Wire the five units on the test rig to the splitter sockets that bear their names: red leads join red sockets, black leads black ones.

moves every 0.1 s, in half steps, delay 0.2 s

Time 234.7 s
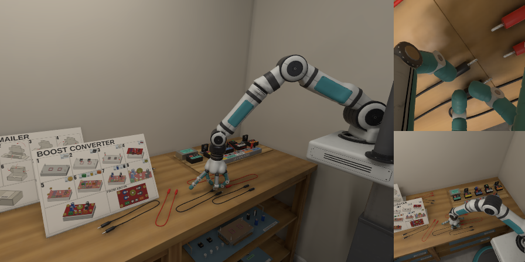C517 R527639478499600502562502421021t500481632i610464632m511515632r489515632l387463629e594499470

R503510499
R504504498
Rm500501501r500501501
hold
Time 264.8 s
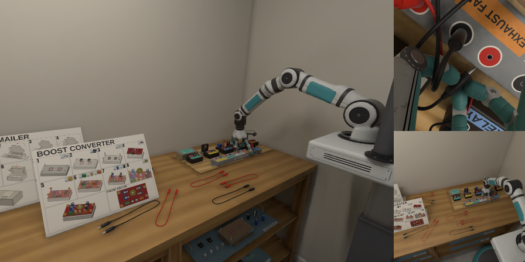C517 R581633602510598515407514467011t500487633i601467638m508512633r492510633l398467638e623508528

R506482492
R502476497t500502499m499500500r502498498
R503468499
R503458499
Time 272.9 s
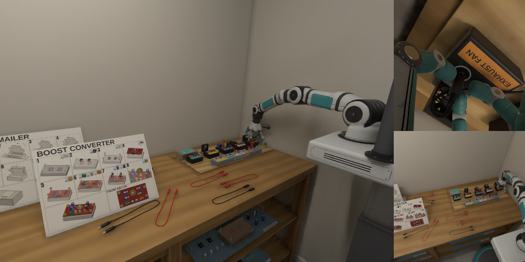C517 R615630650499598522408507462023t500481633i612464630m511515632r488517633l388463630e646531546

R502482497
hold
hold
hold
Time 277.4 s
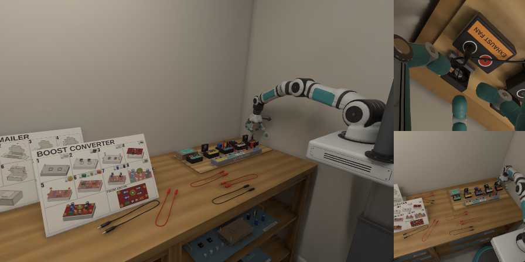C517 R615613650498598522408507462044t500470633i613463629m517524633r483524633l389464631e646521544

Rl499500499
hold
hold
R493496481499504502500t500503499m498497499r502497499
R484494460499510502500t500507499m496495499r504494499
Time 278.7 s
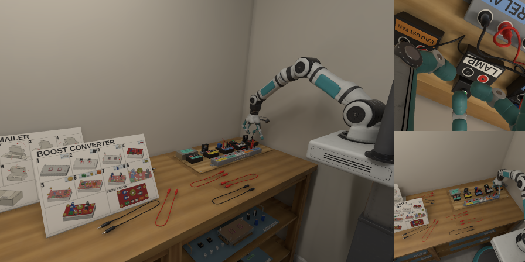C517 R601610619499599517401501487024t500481633i612463629m512516633r488517633l387464629e639494530

R454506386493528503500
R454506386493528503500t500499501m500500501r500500501l499500499
R454508386493526503500l496499496
R453510388493526503500l496499496
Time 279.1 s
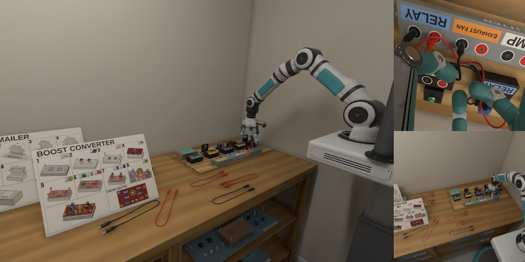C517 R591612594500599513400499509021t500482632i613464629m511515633r489515633l390464631e634484520

R454514386493528503500
R453516388493528503500l497499497
R454520389493528503500
R454524389494526501500
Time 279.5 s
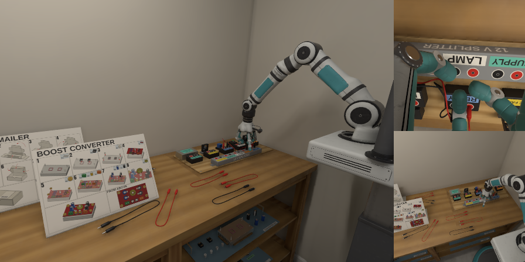C517 R580614570501600509404498529022t500481633i613464629m511515633r489515633l390464632e628479510

R454526389494526501500
R456526390494528501500
R456524390494528501500
R456524390493526500500
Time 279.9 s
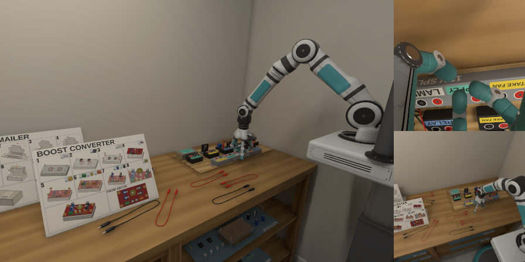C517 R570620545502600505412499547022t500481633i613464629m511515633r489515633l389464631e621479502

R454526389493526500500
R454526389494528501500
R454524389494528501500
R456524390494526501500
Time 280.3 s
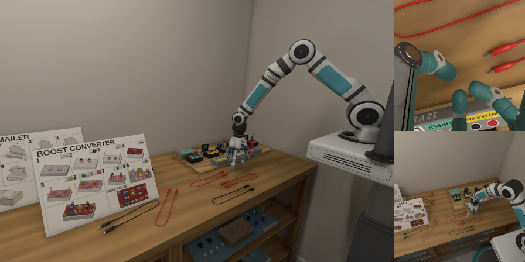C517 R560625522503600501423502564022t500481633i613464629m511515633r489515633l389464631e613481493

R459526397496526499500
R462526406496524499500
R472522430496516499500
R485516458496510499500
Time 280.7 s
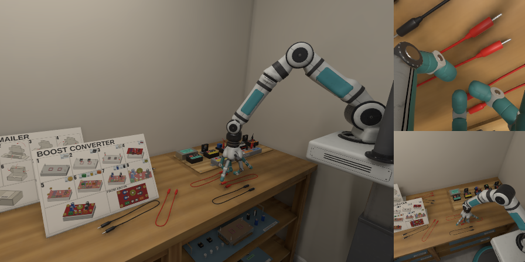C517 R550631498503600498438504578022t500481633i613464629m511515633r489515633l389464631e605485482

R495506482
hold
R503498499
hold
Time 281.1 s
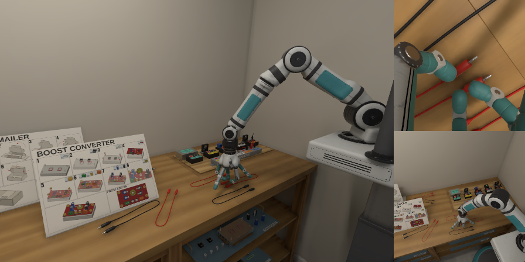C517 R546635487504600495445506584022t500481633i613464629m511515633r489515633l389464631e601489478

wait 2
R503498502
hold
R503498502
hold
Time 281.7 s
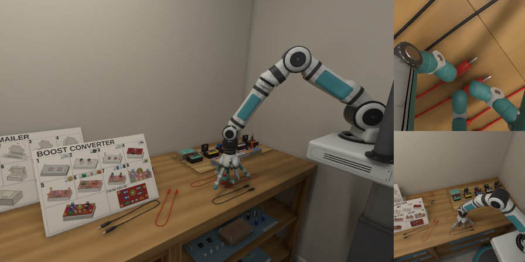C517 R546635488504600495445506583022t500481633i613464629m511515633r489515633l389464631e601489478

hold
hold
R503516499500494500500
R502532501500488500500
R499536502500488500500
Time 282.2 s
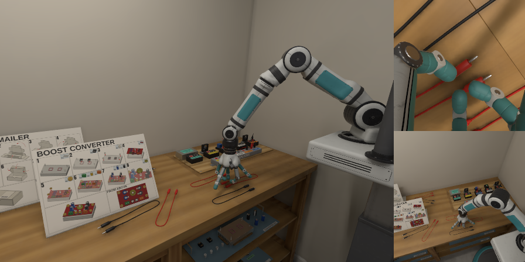C517 R546635488504600495445506583022t500481633i613464629m511515633r489515633l389464631e601489478

R499530502501490503500
R502522501
R503512499
hold
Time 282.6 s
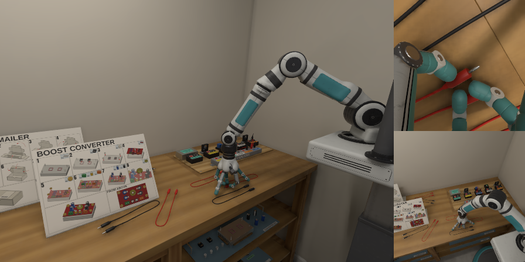C517 R545643488504600495438506579022t500481633i613464629m511515633r489515633l389464631e598494479

hold
Rt500502500m499499501r501500501l498499498
Rt500505500m498496501r503497501
Rt500505500
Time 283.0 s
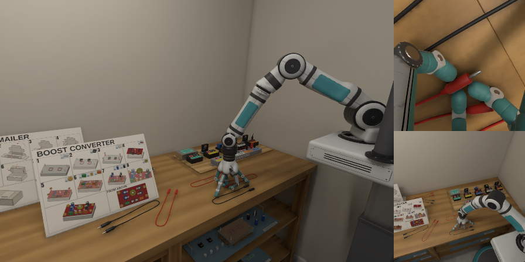C517 R545644488503600495438506578021t500481633i613464629m510515632r489514632l389464631e597496479

Rt500505500m497496500r503496500l499500499
Rt500505500m497496500r503496500
Rt500501499m499500500r501500500
Rt500502498i497501502m499499499r501499499l501500500
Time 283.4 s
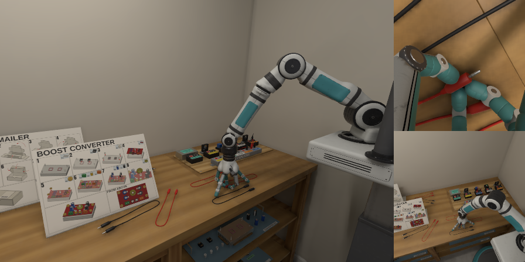C517 R545644488503600495438506578012t500486633i613464629m508511633r492511633l388463630e597495479

Rt500502497i495501504m499499498r501499498l502501502
Ri494502505l502501502
Rl501500501
Ri495501504l501500501
hold
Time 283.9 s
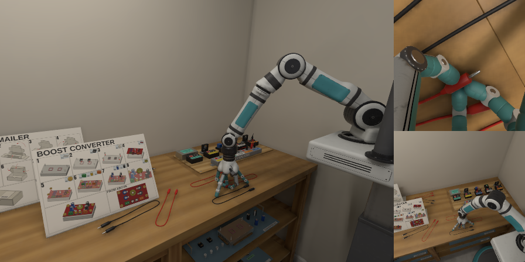C517 R545644488503600495438506578011t500487633i609465632m508511632r492511632l392465633e597496479

Ri495502504
hold
hold
R504496501i494502504l501500501
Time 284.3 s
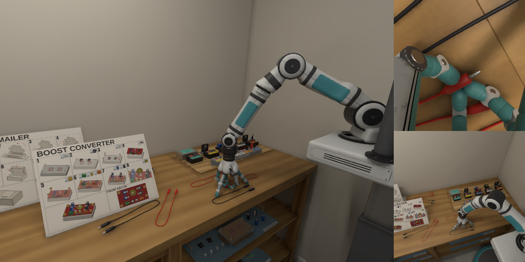C517 R545644488503600495438506578011t500487632i607465634m508511632r492511632l392465634e597496479

R504490501
R503474502
R504454505501496498500
R512434518501486498500
R520424538502476501500
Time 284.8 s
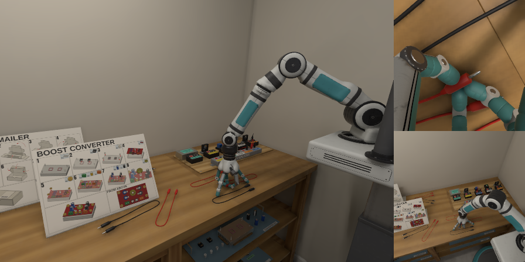C517 R545642488503600495438506578011t500487632i602467637m508511632r492511632l393465635e598494479

R531428562502462501500
R541440581503448502500
R547458595504440501500
R550472601506436499500
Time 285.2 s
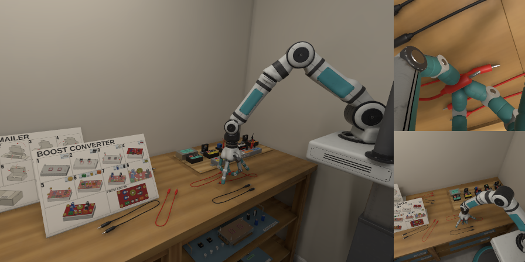C517 R549628496504600497425505566011t500487632i602467638m508511632r492511632l393465635e606483481

R551484602504432498500
R552490605504432498500
R553492606505432496500
R552492605505432496500
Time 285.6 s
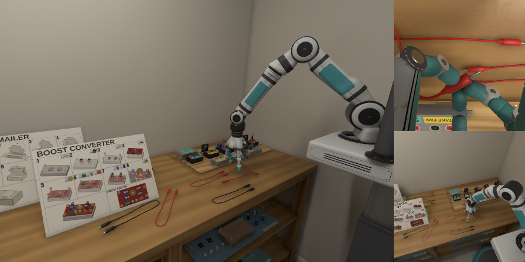C517 R559621518504600501403503525011t500487632i602467638m508511632r492511632l393465635e614478490

R553490604505432496500
R552492605505432496500
R552490605504430493500
R553492604504432493500
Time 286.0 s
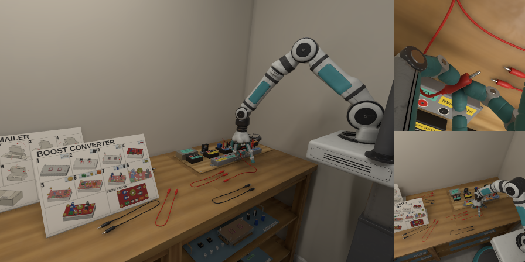C517 R570620541504600506403506475011t500487632i602467638m508511632r492511632l393465635e620478499

R549498599504436493500
R545508591504442493500
R534532567504456493500
R522552542503472495500
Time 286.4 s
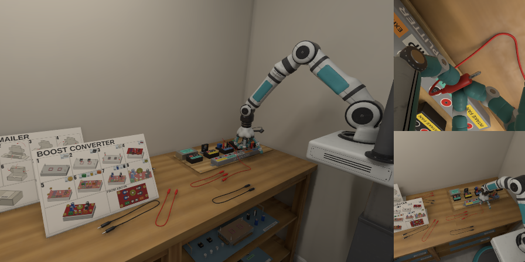C517 R580619563504599510427510432011t500487632i602467638m507511632r492511632l393465635e626480509

R510554517501486498500
R504542505502496501500
R503534499
R501528498
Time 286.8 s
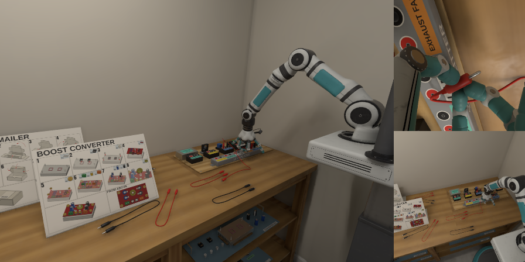C517 R585628574505599513445513417011t500487632i602467638m507511632r492511632l393465635e625488516

R501522498
R502516497
R503514495
R503518495
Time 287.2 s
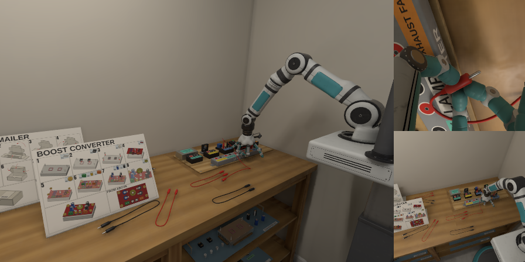C517 R585634574505599513445514417011t500487632i602467638m507511632r492511632l393465635e623492518

R503520495m500498499r498500502
R502516497
R503506495
R506494495
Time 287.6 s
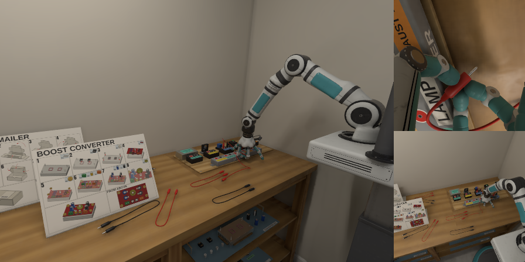C517 R585638573504599513445514417010t500487632i602467638m508511633r494511631l393465635e622493519

R507468493r499498499
R507444493
R496420492500504500500
R477412494500510500500
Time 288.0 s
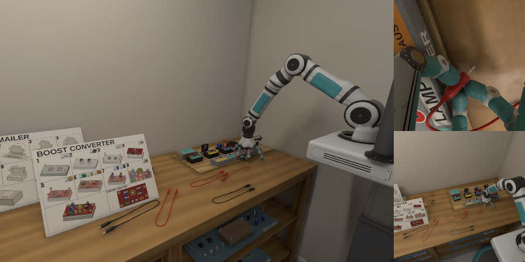C517 R586636572505599514445514417011t500487632i602467638m508511632r492511633l393465635e623491518

R447422493500518500500
R419442491502526501500
R397466491503532502500
R389486490503536502500
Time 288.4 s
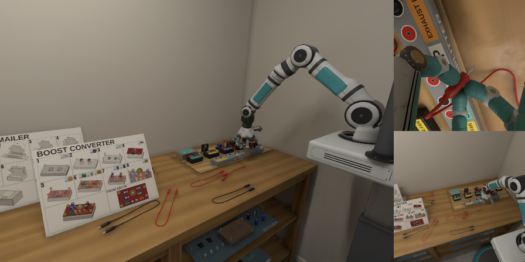C517 R580619570505599514439514422011t500487632i602467638m508511632r492511632l393465635e625483511

R387504489502536504500
R387514489502536504500
R390524488503536502500
R394534489505534503500
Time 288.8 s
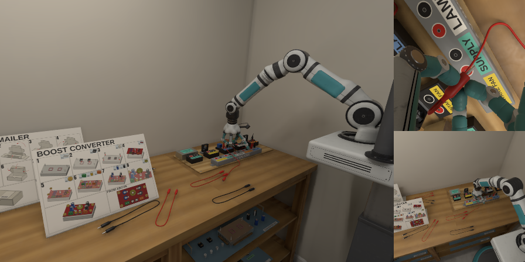C517 R557616568508599514421515440011t500487632i602467638m508511632r492511632l393465635e615491509

R410546490504528505500
R432550493502522504500
R462546499501514503500
R486538500t500501500m499499499r500497498
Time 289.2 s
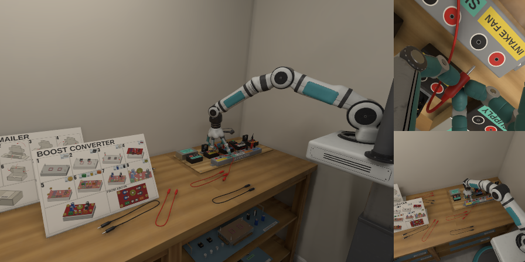C517 R534623566510598514409515461011t500487632i602467638m508511632r492511632l393465635e602510508

R498528499
R503522495502500501500
R507512490502500501500
R509502487
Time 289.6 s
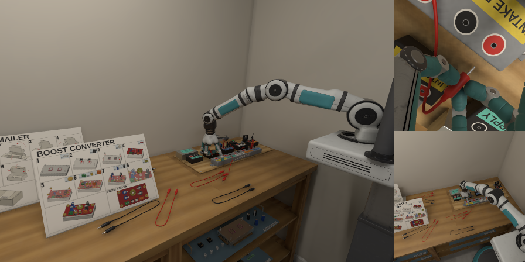C517 R528632565510599514407514467011t500487632i602467638m507512632r492511632l393465635e599522508

R508490484
R510488482
R508486484
R508490484
